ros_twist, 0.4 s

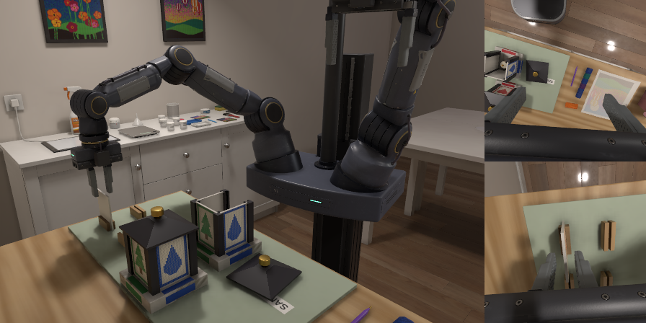R 610 -340 116, 0 0 -100, -98 21 0, 26. L 455 265 448, 0 0 -100, 0 100 0, 110. Base. Camera 1089 487 479, -75 -58 -31, -60 80 -1

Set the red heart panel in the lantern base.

right_twist: {linear: {x: 0.001, y: 0.001, z: -0.049}, angular: {x: 0.00, y: 0.00, z: 0.02}}
right_gripper: {position: 0.000}
left_twist: {linear: {x: 0.000, y: 0.000, z: 0.000}, angular: {x: 0.00, y: 0.00, z: 0.00}}
left_gripper: {position: 0.110}
cmd_vel: {linear: {x: 0.000, y: 0.000}, angular: {z: 0.000}}
